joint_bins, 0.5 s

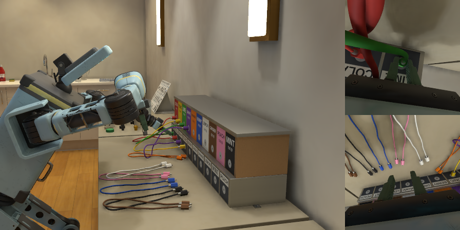R joints 139 30 -81 112 -86 98 -98, 478 -95 231, 27 1 -96, -1 100 1, 38. L joints 123 65 -109 80 58 -20 42, 702 501 49, 82 0 -58, 0 100 0, 19. Torso joints 307. Base. Camera 307 -1543 557, 20 96 -19, 98 -20 -1

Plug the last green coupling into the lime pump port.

129 129 129 130 129 128 130 89 125 141 135 146 111 122 140 0 128 129 128 127
